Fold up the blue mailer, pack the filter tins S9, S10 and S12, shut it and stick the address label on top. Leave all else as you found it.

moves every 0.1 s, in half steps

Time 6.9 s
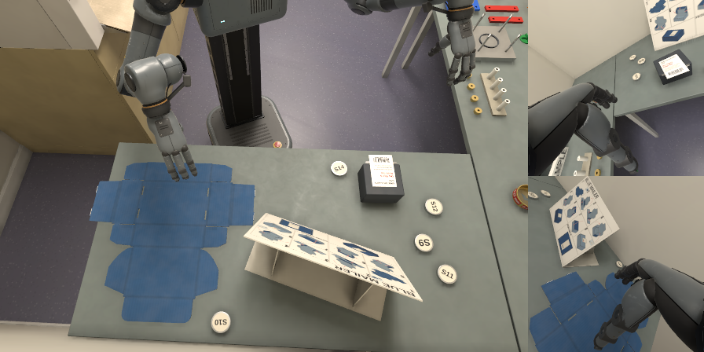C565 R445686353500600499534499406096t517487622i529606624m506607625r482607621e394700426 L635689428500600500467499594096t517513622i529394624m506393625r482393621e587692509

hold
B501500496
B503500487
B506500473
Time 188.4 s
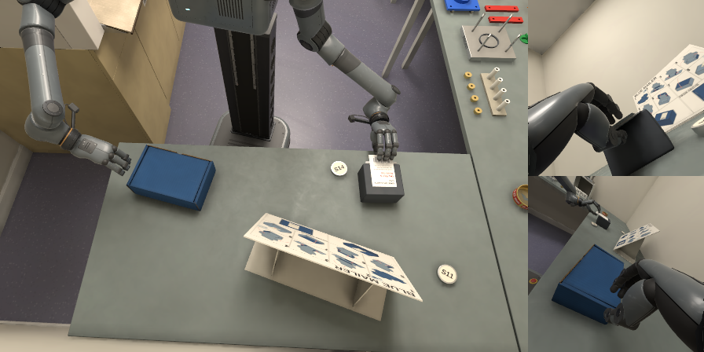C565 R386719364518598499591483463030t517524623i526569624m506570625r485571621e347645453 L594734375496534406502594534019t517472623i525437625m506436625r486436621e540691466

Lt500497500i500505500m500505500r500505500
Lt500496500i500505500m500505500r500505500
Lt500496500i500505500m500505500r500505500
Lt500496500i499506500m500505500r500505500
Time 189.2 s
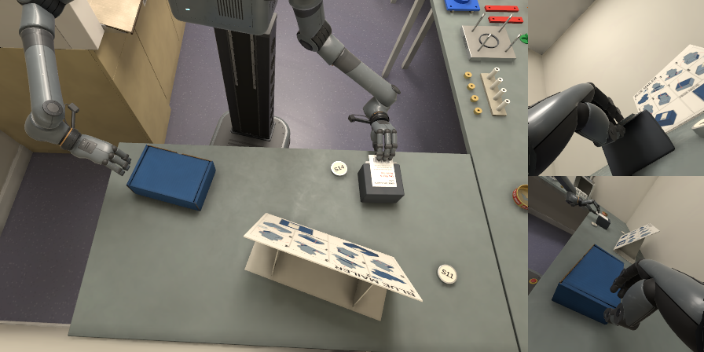C565 R386719364518598499591483463030t517524623i526569624m506570625r485571621e347646453 L594734375496534406502594534004t517464623i524444624m506443625r487446622e540691466

Lt500496500r500500499
Lt500496500i500499500
Lt500499499i500501500m500502499r500502499
Lt500496498i500503499m500503499r500502499
Lt500494498i500504499
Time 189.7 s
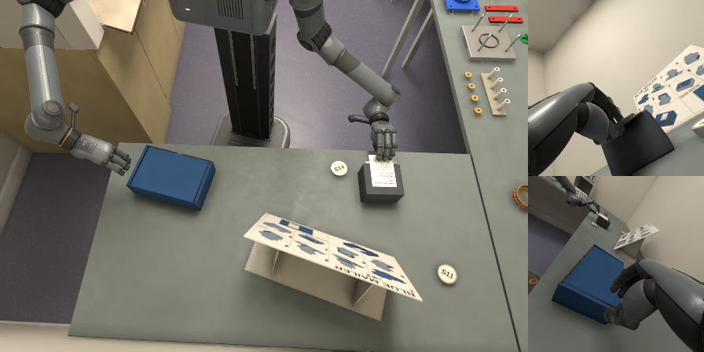C565 R386719364518598499591483463030t517524623i526569624m506570625r485571621e347646453 L594734375496534406501594534000t517460623i524444624m506444625r487445621e540691466

hold
hold
L501494506m500503499
L500488512i500503499
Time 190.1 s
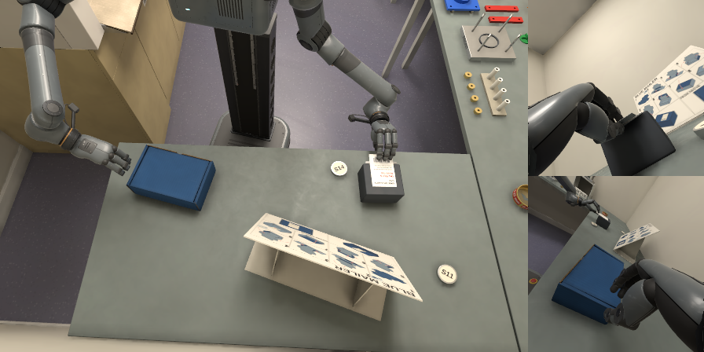C565 R386719364518598499591483463030t517524623i526569624m506570625r485571621e347646453 L594733375496534406501594534000t517459623i524445624m506444625r487445621e540691466

L502484520t501494498
L502480527i500503499m500503499
L502476527
L501476524
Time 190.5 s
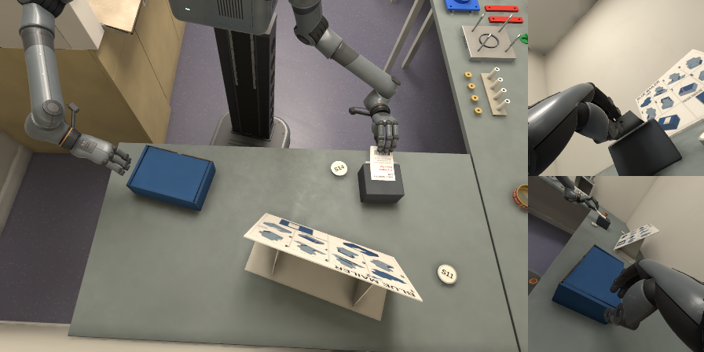C565 R386719365518598499591483463030t517524623i526569624m506570625r485571621e347646453 L594729381496534406501594534000t517458623i524445624m506445625r487447620e538689471

L502468520i500504499
L500458519e490486534
L500450519e495478542
L501442517e498474544
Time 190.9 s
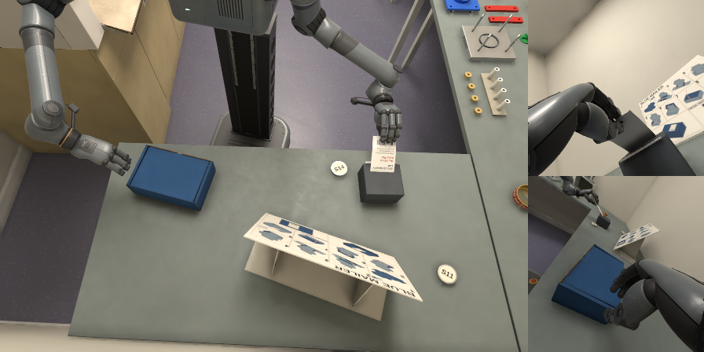C565 R386719364518598499591483463030t517524623i526569624m506570625r485571621e347646453 L595719385496534406501594534000t517459623i524445624m506445625r487447620e536686478

L501438513e501474543
L500444507e499478535
L499464502
hold
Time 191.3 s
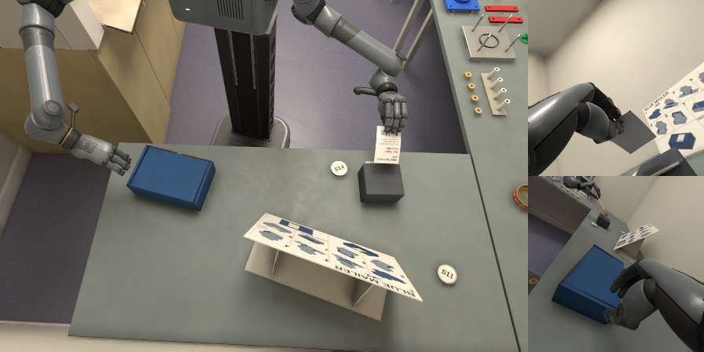C565 R386719364518598499591483463030t517524623i526569624m506570625r485571621e347646453 L594709386496534406501594534000t517459623i524445624m506445625r487447620e535681485

hold
hold
L468490472507520497500
L434480444515540495500
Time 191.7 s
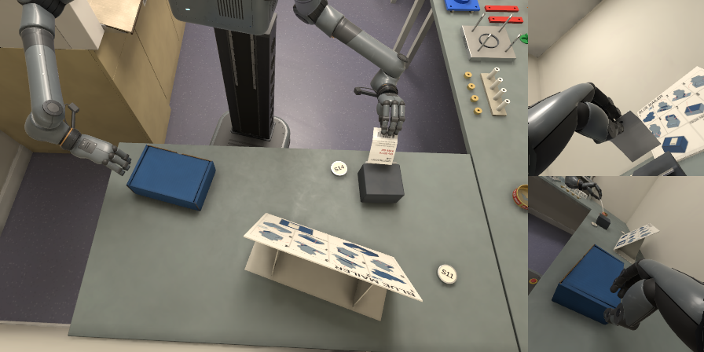C565 R386719364518598499591483463030t517524623i526569624m506570625r485571621e347646453 L589708382487537408506593537000t517459623i524445624m506445625r487447620e537681486

L420478435519546493500e559478504
L417480440516544494500e562478499
L414482445515540495500
L410482448515536495500
